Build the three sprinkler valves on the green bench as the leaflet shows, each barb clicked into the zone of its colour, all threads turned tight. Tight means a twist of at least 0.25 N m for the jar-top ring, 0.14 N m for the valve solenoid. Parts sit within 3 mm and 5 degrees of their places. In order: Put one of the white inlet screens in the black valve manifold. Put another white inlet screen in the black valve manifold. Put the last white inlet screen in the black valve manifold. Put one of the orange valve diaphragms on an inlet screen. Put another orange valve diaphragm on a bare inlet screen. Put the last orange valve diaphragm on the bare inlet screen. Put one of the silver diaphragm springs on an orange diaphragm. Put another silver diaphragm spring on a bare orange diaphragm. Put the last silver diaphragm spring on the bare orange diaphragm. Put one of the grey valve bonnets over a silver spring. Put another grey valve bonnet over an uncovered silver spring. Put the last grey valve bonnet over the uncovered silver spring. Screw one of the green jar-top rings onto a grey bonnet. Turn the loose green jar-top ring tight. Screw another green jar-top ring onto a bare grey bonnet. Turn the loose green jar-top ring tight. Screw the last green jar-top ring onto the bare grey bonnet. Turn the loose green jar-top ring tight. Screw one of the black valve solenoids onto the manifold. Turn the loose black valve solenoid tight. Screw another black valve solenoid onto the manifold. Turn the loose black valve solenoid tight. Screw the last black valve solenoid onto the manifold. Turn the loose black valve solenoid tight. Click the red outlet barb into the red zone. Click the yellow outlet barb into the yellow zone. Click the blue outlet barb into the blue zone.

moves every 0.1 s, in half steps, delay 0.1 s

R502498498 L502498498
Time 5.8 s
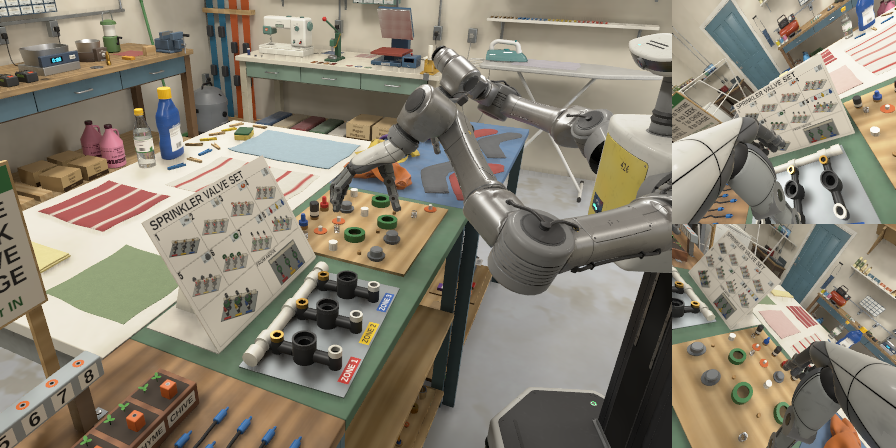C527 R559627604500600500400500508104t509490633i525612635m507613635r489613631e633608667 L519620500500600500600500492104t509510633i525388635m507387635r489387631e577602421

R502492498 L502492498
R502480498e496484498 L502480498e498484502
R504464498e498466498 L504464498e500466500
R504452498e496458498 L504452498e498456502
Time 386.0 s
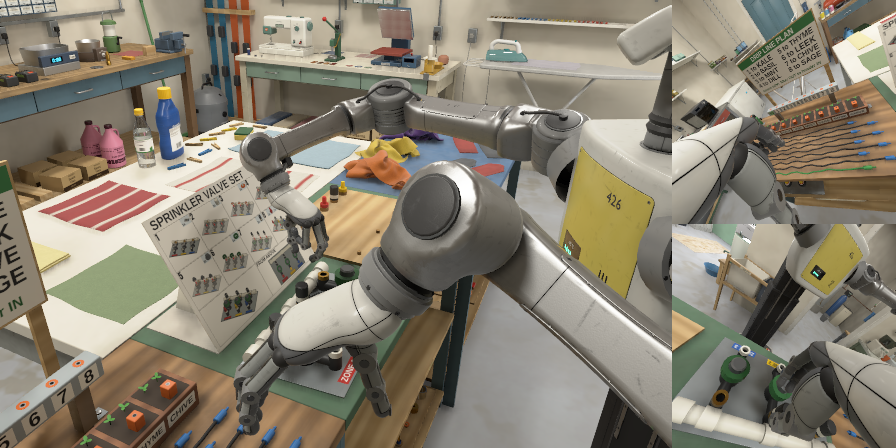C527 R487647501499600499586500449036t514524634i525577636m506577635r489543571e536581550 L498599343500600500600500503104t509510633i525388635m507387635r489387631e583574282

R514496608504436499500
R514498608504440499500
R515498609503440500500e511464509
R517498608503440500500e514452509
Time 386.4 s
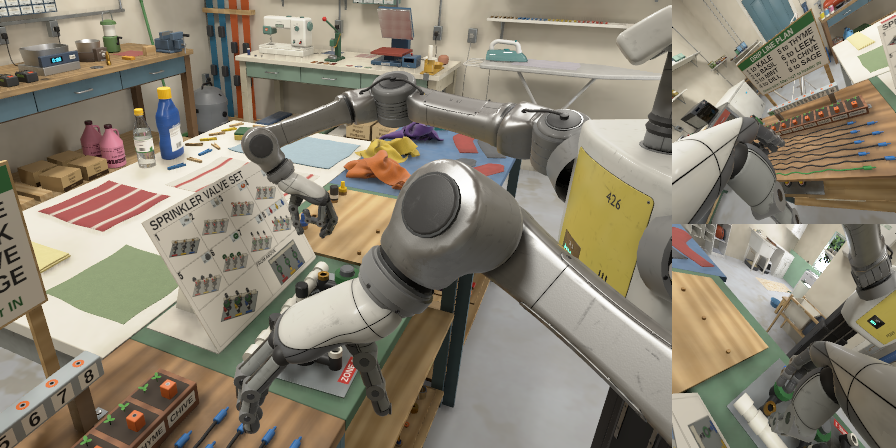C527 R489647525500600499600500495036t514525634i525577636m507577635r489543571e538578553 L498599344500600500600500503104t509510633i525388635m506387635r489387631e584574282

R517496608504440499500e519456512
R514496608503440500500e526466519
R515498609503440500500e532474525
R515498609503440500500
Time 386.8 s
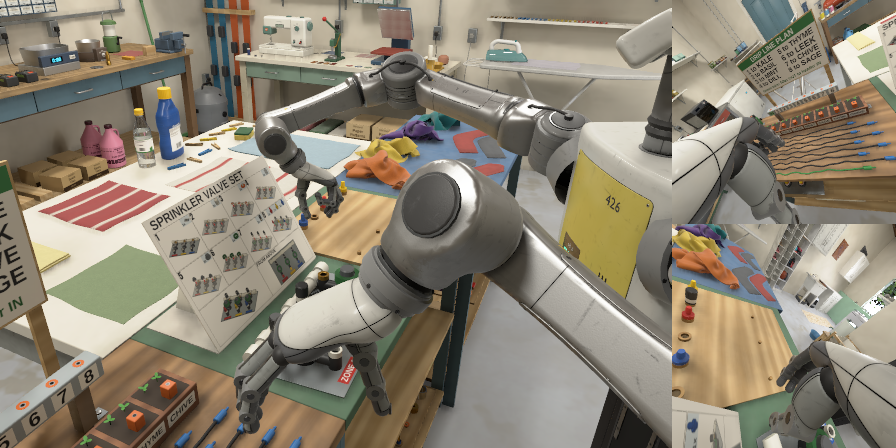C527 R492647548500600498592501539036t514524634i525577636m507577635r489543571e544568557 L498599344500600500600500503104t509510633i525388635m506387635r489387631e583575282

R515496609503440500500
R515496609504440502500
R514498608503440503500
R515498607501440501500
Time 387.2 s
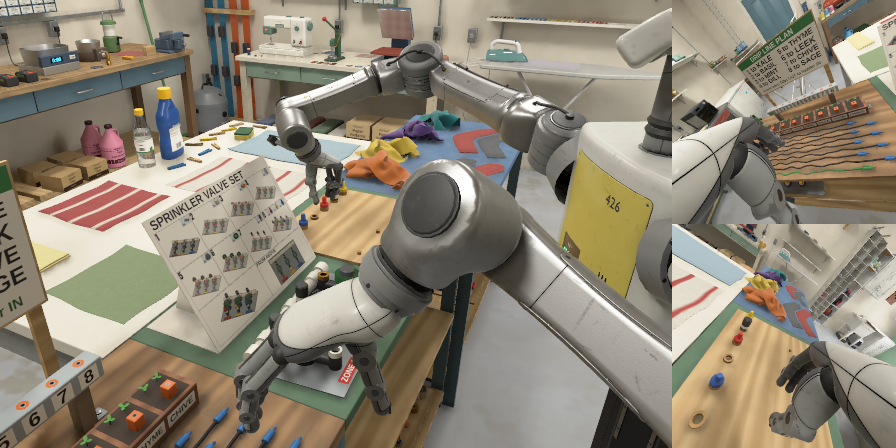C527 R495647572500600499565501576036t514524634i525577636m507577635r489543571e555564565 L498599344500600500600500503104t509510633i525388635m507387635r489387631e583575282

R517496608503440500500
R515496609503440503500
R515498607503440503500
R517498608503440503500
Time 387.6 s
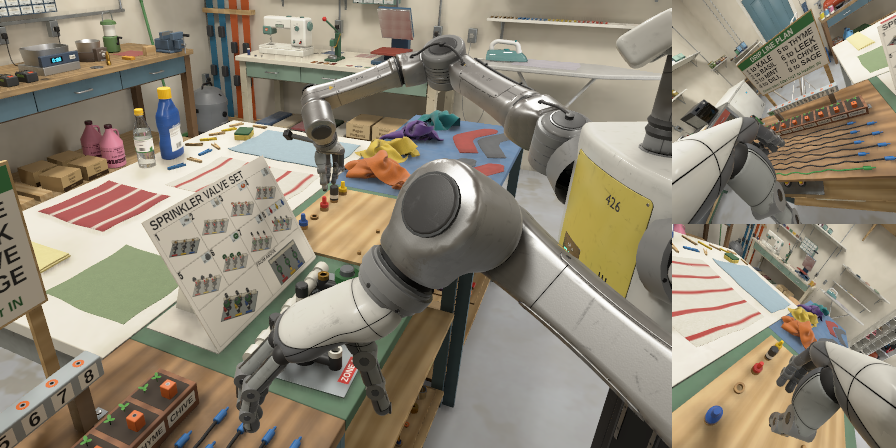C527 R498647595501600499525501597036t514524634i525577636m507577635r489543571e569561573 L498599344500600500600500503104t509510633i525388635m507387635r489387631e583575282

R517498608501440501500
R515500607500440503500
R515506604501442504500
R516516598501444504500
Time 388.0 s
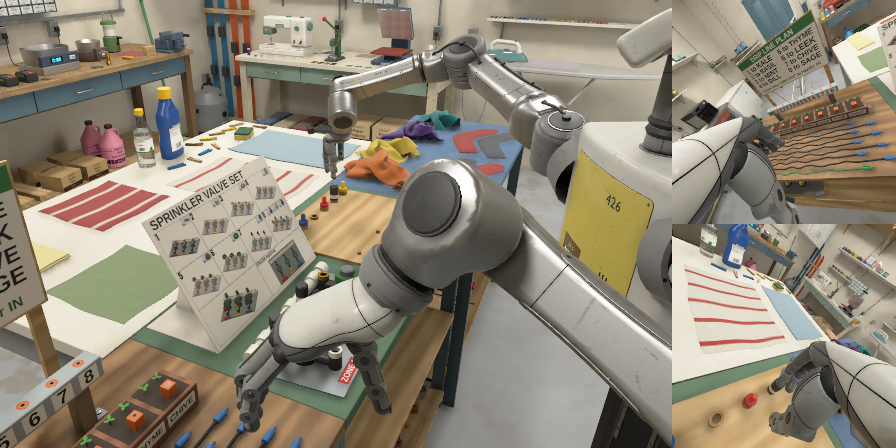C527 R501647619502600499480502598036t514524634i525577636m507577635r489543571e583562579 L498599344500600500600500503104t509510633i525388635m507387635r489387631e583575282

R513530584501454504500
R511540564501466504500
R506546541503478503500
R505548523504488504500
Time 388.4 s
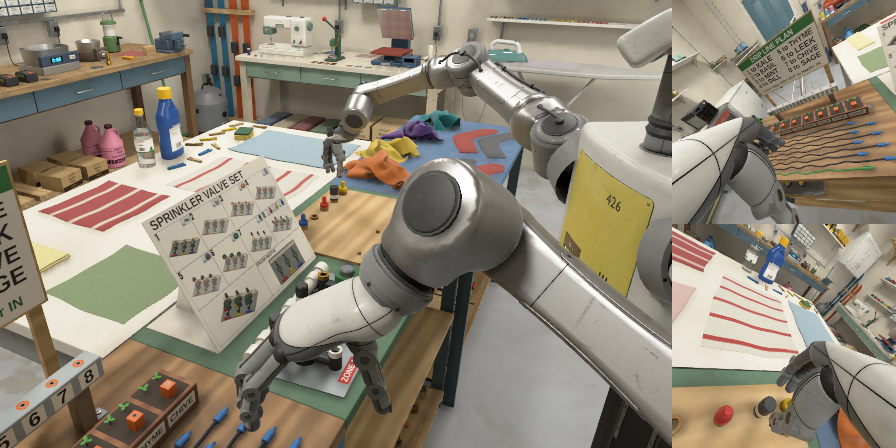C527 R503655635502600499451502587036t514524634i525577636m507577635r489543571e587566581 L498599344500600500600500503104t509510633i525388635m507387635r489387631e583575282

R504538507
R504516502
R504500499
hold
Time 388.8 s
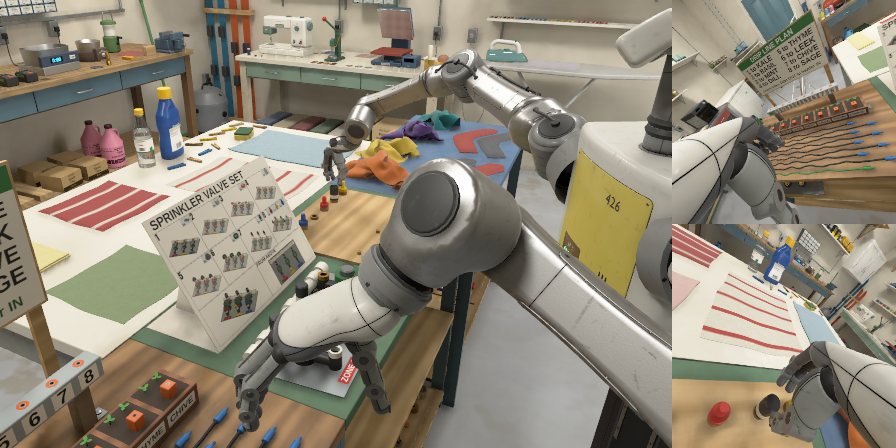C527 R503662637500600500448500585036t514524634i525577636m507577635r489543571e585571581 L498599344500600500600500503104t509510633i525388635m507387635r489387631e583575282

hold
R501498499500500500500
R501500499
R499512496
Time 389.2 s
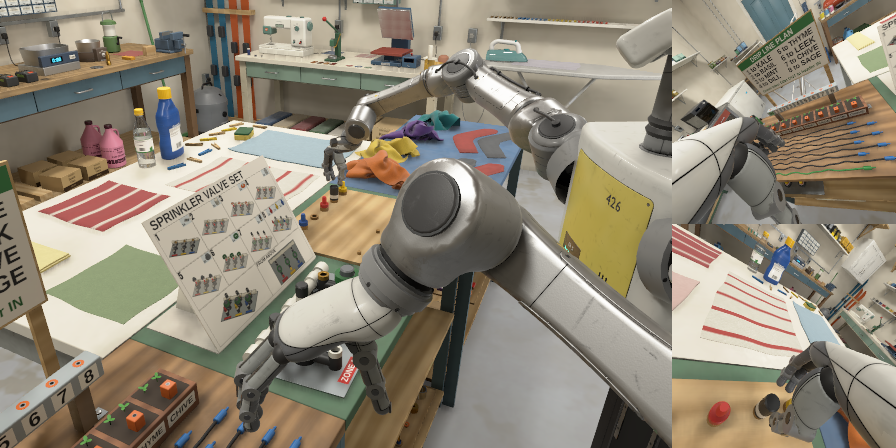C527 R503662637500600500448500585036t514524634i525577636m507577635r489543571e585570581 L498599344500600500600500503104t509510633i525388635m507387635r489387631e583575282

R497524494
R499532496
R503530497
R503516497
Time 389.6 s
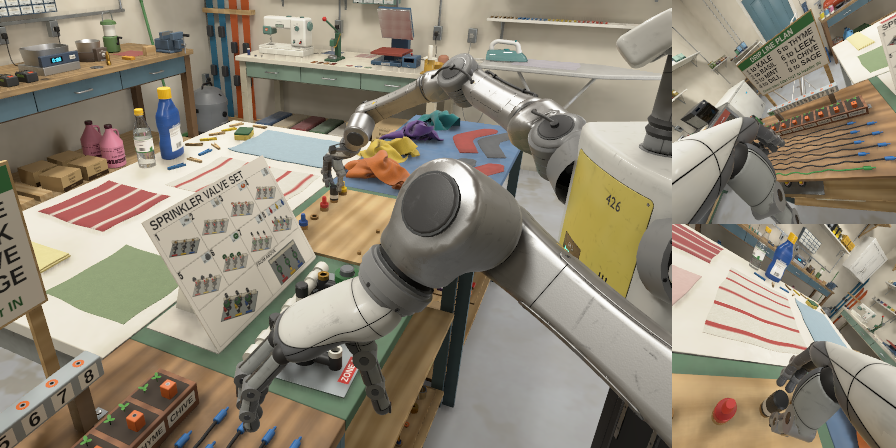C527 R502668636500600500448500585036t514524634i525577636m507577635r489543571e583573581 L498599344500600500600500503104t509510633i525388635m507387635r489387631e583575282

hold
hold
Rt500501500i500497500m500498500
Rt501504500i500494500m500495500
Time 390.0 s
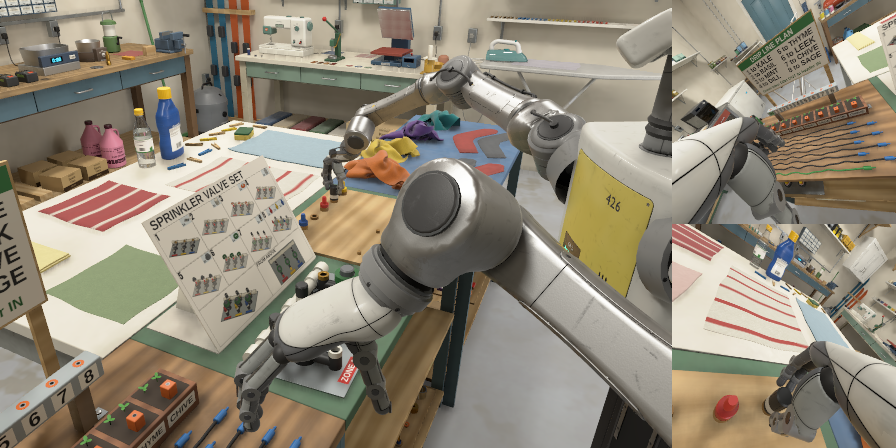C527 R502670636500600500448500585036t514524634i525577636m507577635r489543571e582574581 L498599344500600500600500503104t509510633i525388635m507387635r489387631e583575282

hold
Rt501504500i500494500m500495500
Rt500503501i500494500m500495500
Rt500503501i500494500m500495500
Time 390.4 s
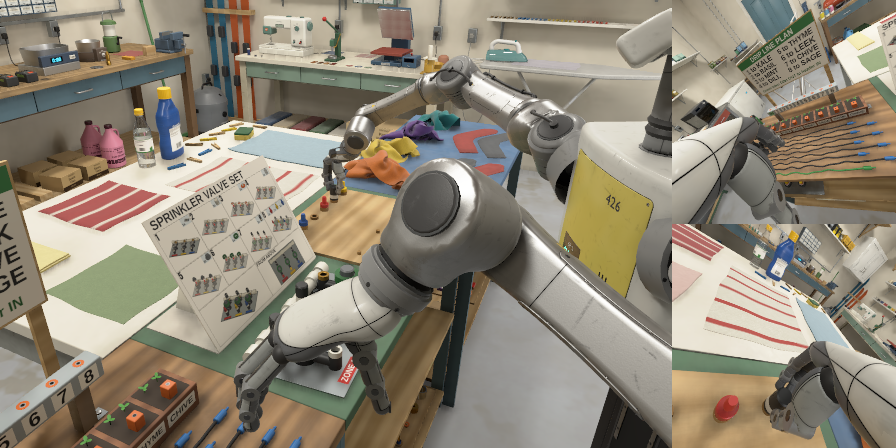C527 R502670636500600500448500585026t515529634i525570636m506571635r489543571e582574581 L498599344500600500600500503104t509510633i525388635m507387635r489387631e583575282

Rt501504500i500494500m500495500
Rt500500499i500499500m500495500
Rt501508498i500496499m500498499
Rt502519495i499491497m500493497r500501497
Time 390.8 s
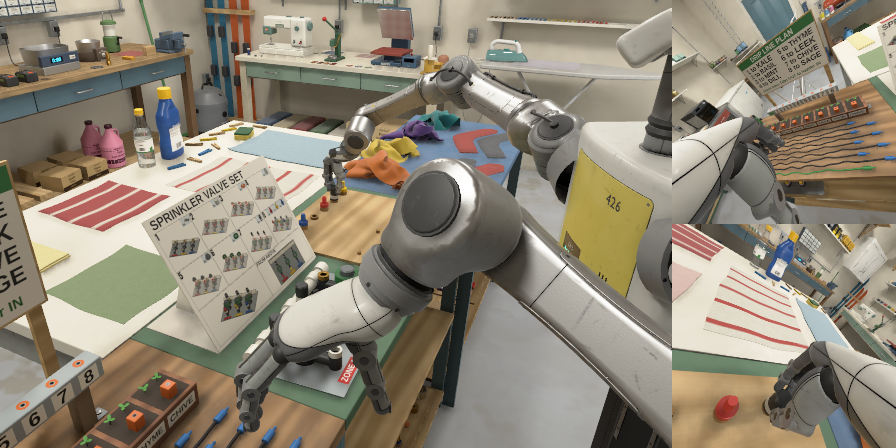C527 R502670636500600500448500585022t515529634i526566636m507567636r489543571e582574581 L498599344500600500600500503104t509510633i525388635m507387635r489387631e583575282

Rt503528491i498487495m500490494r500500497
Rt503526492m500489495r500500497
Rt503526492i497486495m499488495r500500497
Rt503526491m499488495r500500497
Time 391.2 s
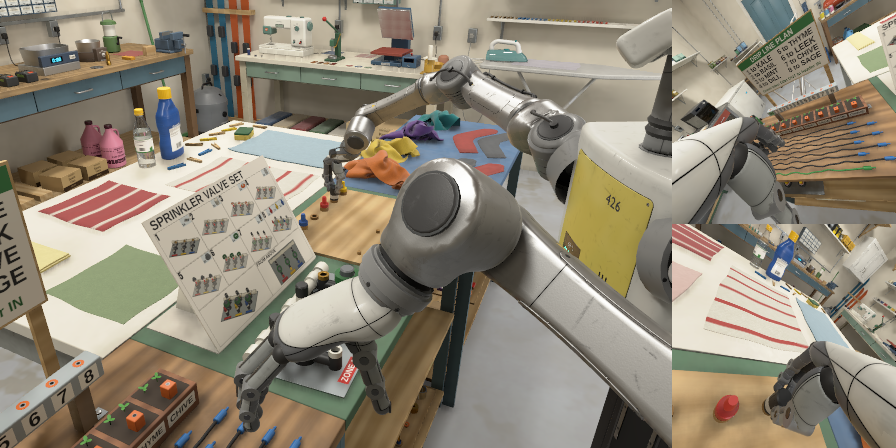C527 R502670636500600500448500585018t515532634i526566636m507567635r489543568e582574581 L498599344500600500600500503104t509510633i525388635m507387635r489387631e583575282

Rt503526491i497486495r500500497
Rt503527490i497485494m500487494r500501497
Rt503527490r500501497
Rt503527490i497484494m500486494r500501497
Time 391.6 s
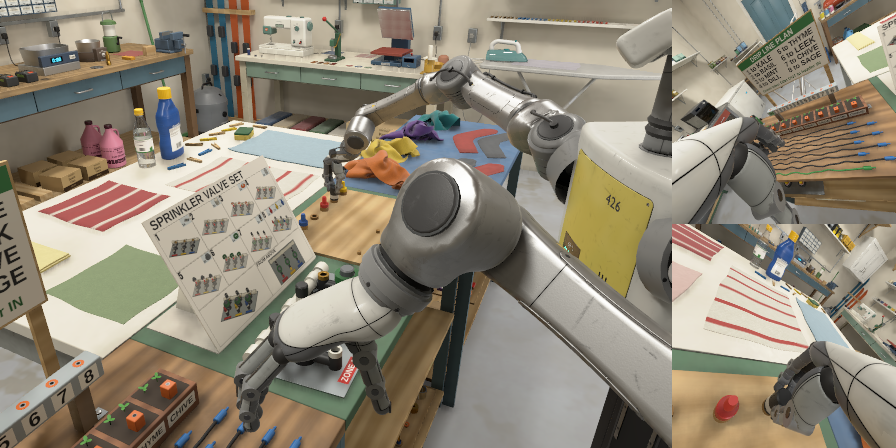C527 R502670636500600500448500585018t516532634i526566636m507567635r489544564e582574581 L498599344500600500600500503104t509510633i525388635m507387635r489387631e583575282

Rt503528490m499486494r500501497
R502496496t503528489
R502494496t503528489r500501499
Rt503528489r500501499
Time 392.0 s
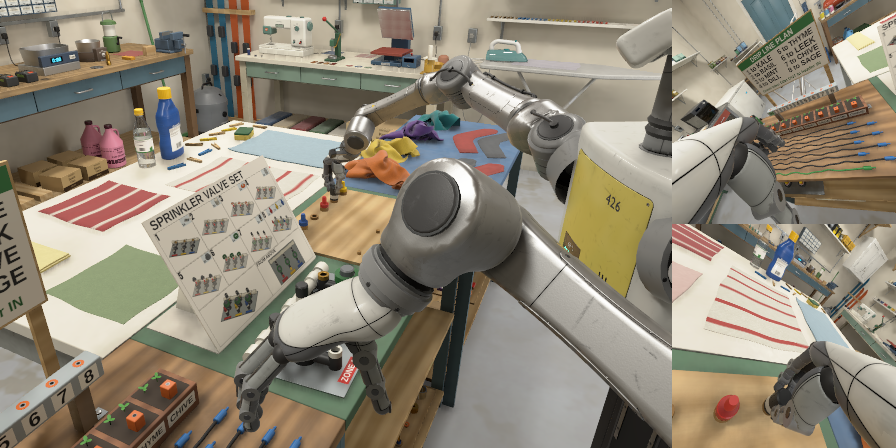C527 R502670636500600500448500585018t516533634i526566636m506567635r489545561e582574581 L498599344500600500600500503104t509510633i525388635m507387635r489387631e583575282

Rt503528490
Rt503528490
Rt503528490
R503484497t503528490
R503460497t502528490
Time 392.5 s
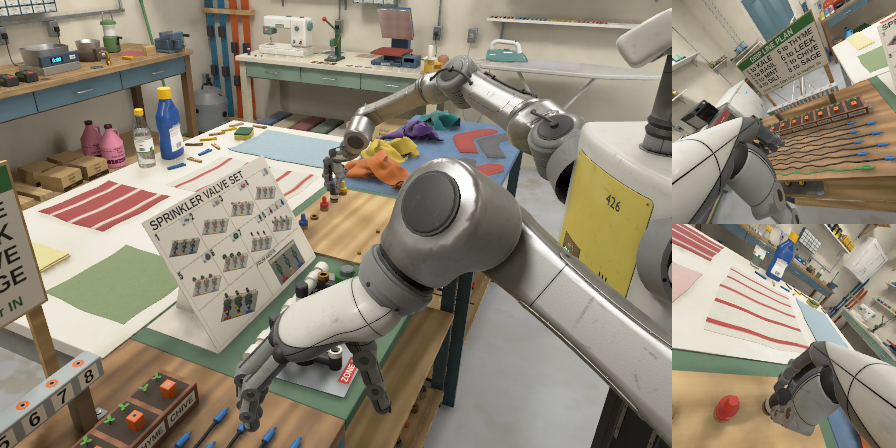C527 R502669636500600500448500585018t516532634i526566636m506567635r489546560e582574581 L498599344500600500600500503104t509510633i525388635m507387635r489387631e583575282

R502436484500498500500t502528490e516464499
R501420463500492500500t502528490
R499424438500486500500t502528490
R498446414500480500500t502528490
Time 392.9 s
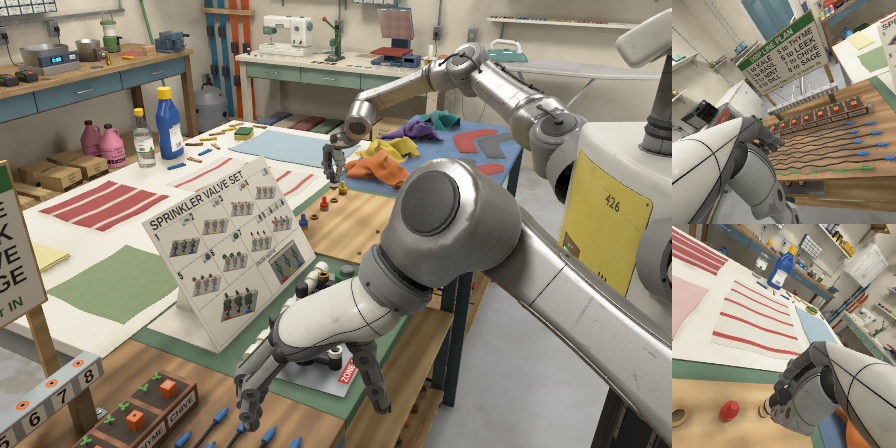C527 R502656631500600500445499583018t516532634i526566636m506567635r489546560e587567581 L498599344500600500600500503104t509510633i525388635m507387635r489387631e583575282

R496468397499476499500t502528490
R495484389499474499500t502528490
R493492388499474499500t502528490
R496496388499474499500t502528490
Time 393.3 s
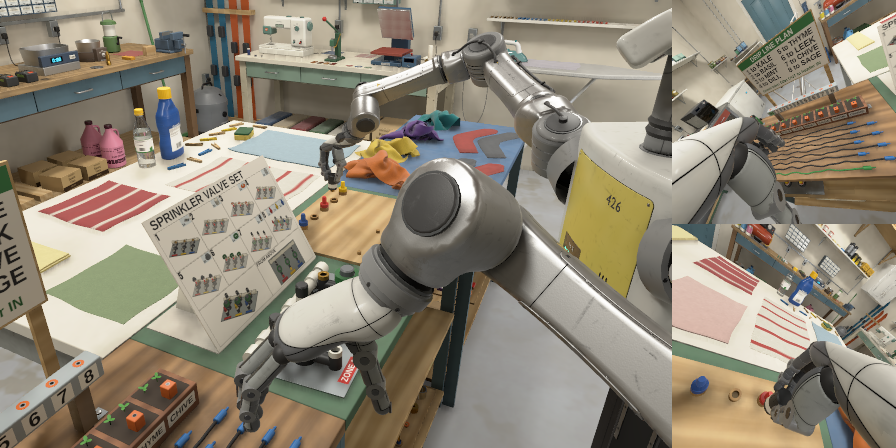C527 R501650609500600501431499572018t516532634i526566636m506567635r489546560e596561581 L498599344500600500600500503104t509510633i525388635m507387635r489387631e583575282

R498498387497474500500t502528490
R498498387497474500500t502528490
R498498387499474499500t502528490
R495498387499474499500t502528490
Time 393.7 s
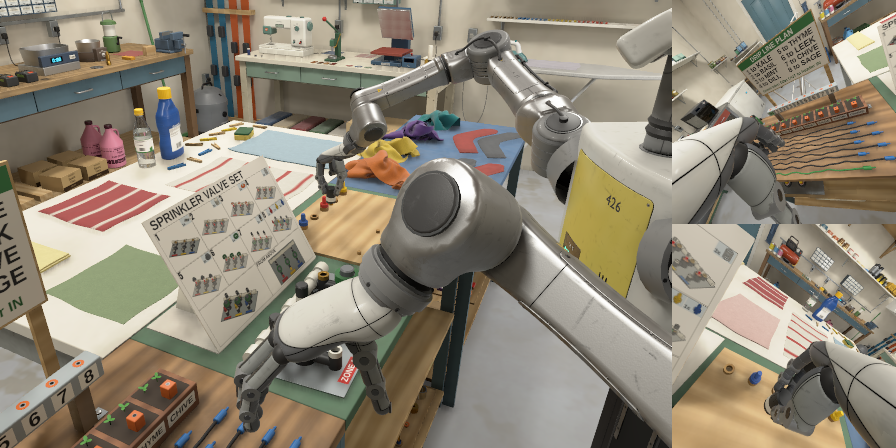C527 R500650585499600501418499557018t516532634i526566636m506567635r489546560e598559581 L498599344500600500600500503104t509510633i525388635m507387635r489387631e583575282

R495498387499474499500t502528490
R495498389497474500500t502528490e469496493
R497498390499474499500t502528490
R497496390500474500500t502528490
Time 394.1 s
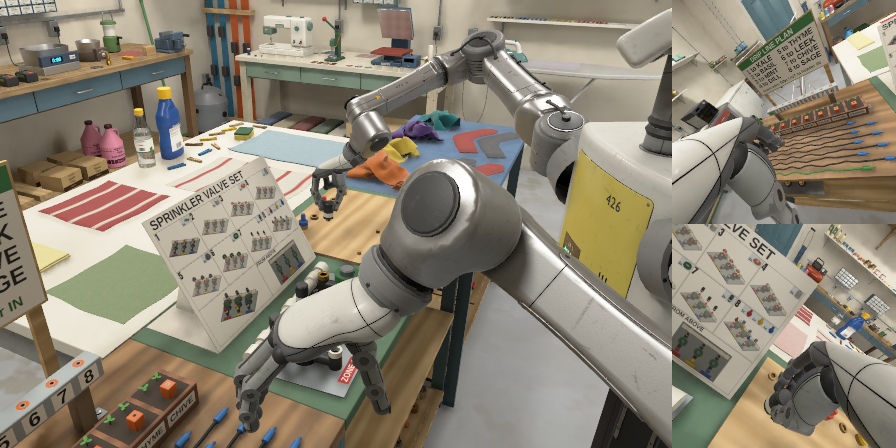C527 R498650560500600500408500540018t516532634i526566636m506567635r489546560e594559581 L498599344500600500600500503104t509510633i525388635m507387635r489387631e583575282

R497498390500474500500t502528490
R496498391499474499500t502528490
R496502391499474499500t501528490
R496504391497474500500t501528490
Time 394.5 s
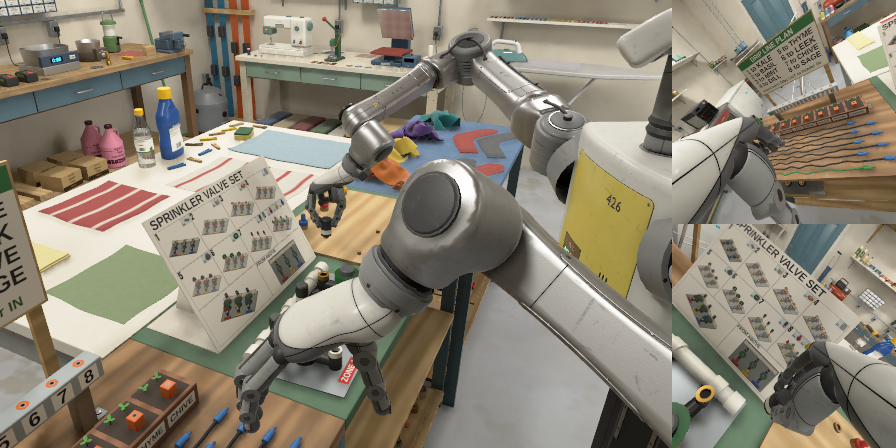C527 R497650536500600501402500521018t516532634i526566636m506567635r489546560e585559579 L498599344500600500600500503104t509510633i525388635m507387635r489387631e583575282

R497508401499478501500t501528490e438506478
R498514416500480500500t501528490e438506476
R500522439500486500500t501528490
R501534469497494500500t501528490
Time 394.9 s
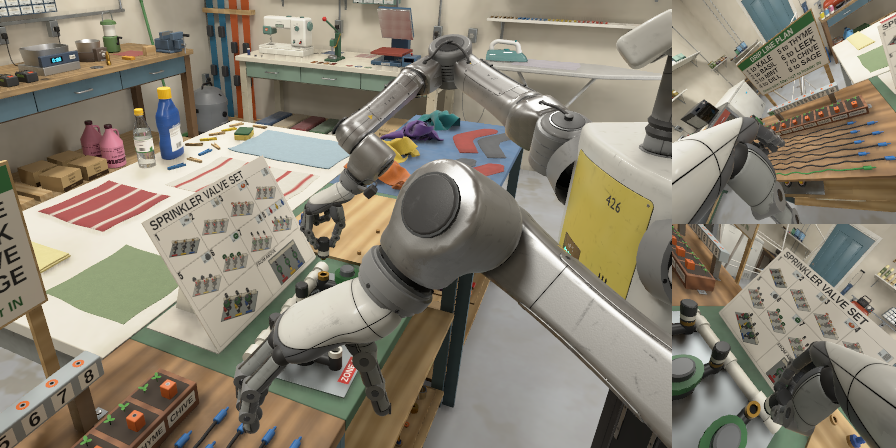C527 R496654515500600501400500504018t516532634i526566636m506567635r489546560e570562574 L498599344500600500600500503104t509510633i525388635m506387635r489387631e583575282

R502530490t501528490
R503514497499498501500t501528490m500486493
Rt501528490
Rt501528490
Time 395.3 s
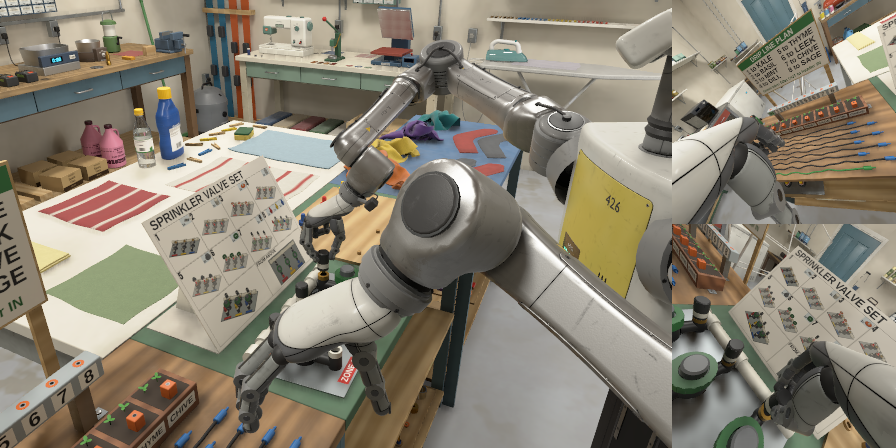C527 R496658513500600499400500503018t516532634i526566636m506567635r489546560e568564573 L498599344500600500600500503104t509510633i525388635m507387635r489387631e583575282

Rt501528490
R501498501t501528490
Rt501528490m499486494
R501500504t501528490
R501500504t501528490
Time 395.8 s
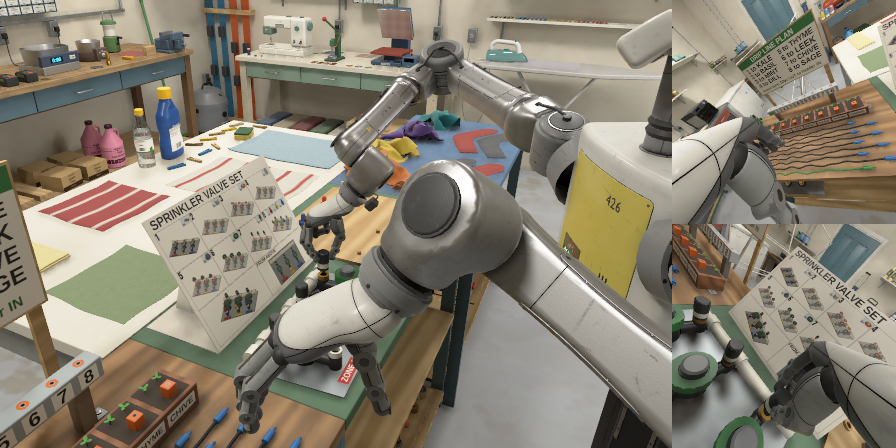C527 R496658513500600499400500503018t516532634i526566636m506567635r489546560e568564573 L498599344500600500600500503104t509510633i525388635m507387635r489387631e583575282

Rt501528490i497484494
Rt501528490
Rt501528490
Rt501528490
R503498500t501528490
R504498502t501528490
R504502502t501528490
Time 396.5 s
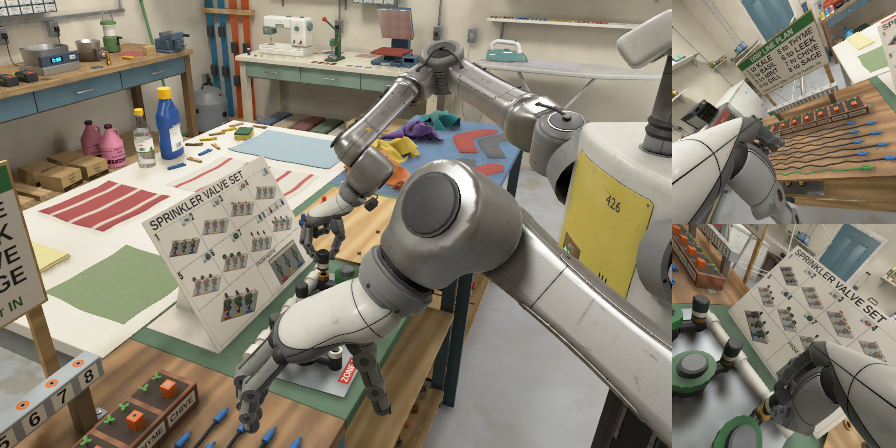C527 R496659514500600499400500503018t516532634i526566636m506567635r489546560e568564573 L498599344500600500600500503104t509510633i525388635m507387635r489387631e583575282

R504506502t501528490
R503510500t500528490
R501510499t500528490
R501506499t500528490
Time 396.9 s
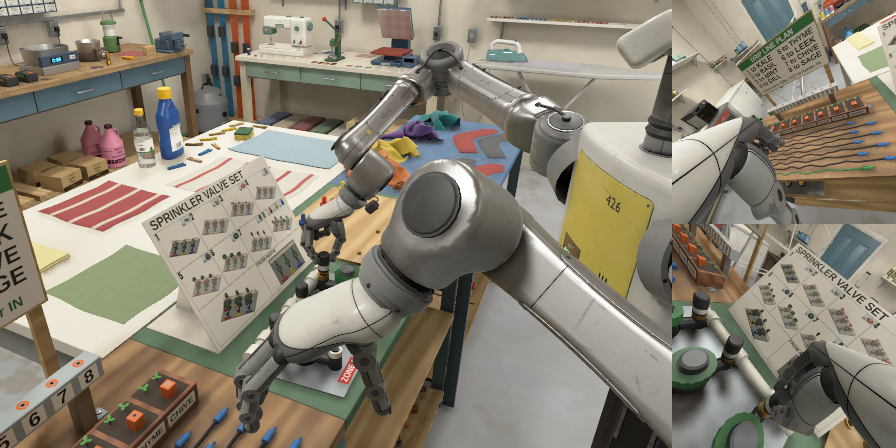C527 R496661514500600499400500503018t516532634i526566636m506567635r489546560e568565573 L498599344500600500600500503104t509510633i525388635m506387635r489387631e583575282

R503502500t500528490
Rt500527490i497483493m500485493
Rt500527490
R504498499500502500500t500527490
R504498499501532499500t500527490i497483494
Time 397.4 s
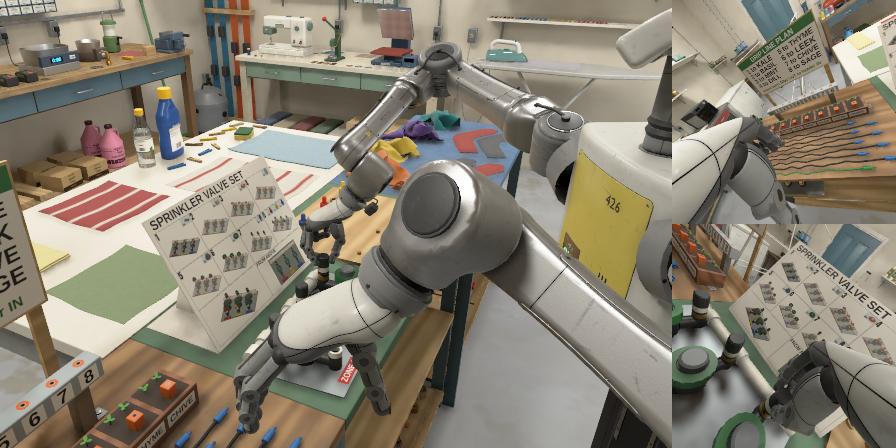C527 R496661514500600499400500503018t516533634i526566636m507567635r489546560e567565573 L498599344500600500600500503104t509510633i525388635m507387635r489387631e583575282

R503498500501572499500t500527490
R501498499500594500500t500527491e426522460
R501498499501600501500t500527491
R501498499503602500500t500527490
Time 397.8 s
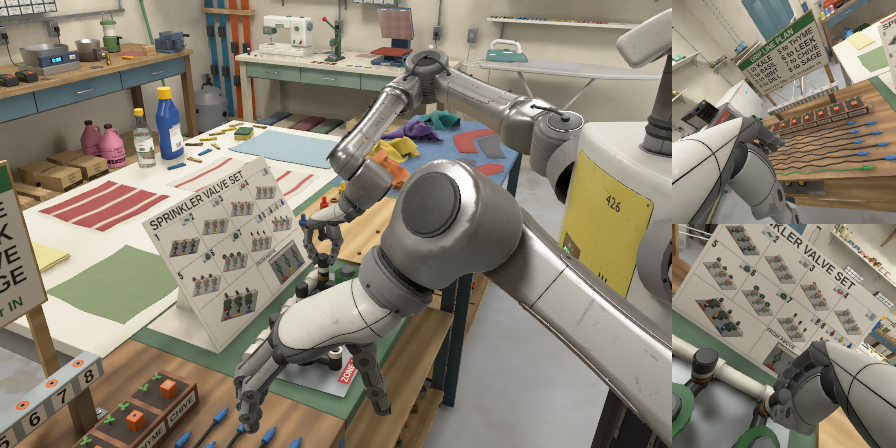C527 R496661514500600499416501554018t516532634i527565636m507567635r489546560e558568569 L498599344500600500600500503104t509510633i525388635m507387635r489387631e583575282

R503500500501602499500t500527490e422530438
R503500500501602499500t500527490
R503498500503602497500t500527490
R503500500501602499500t500527490e452530452
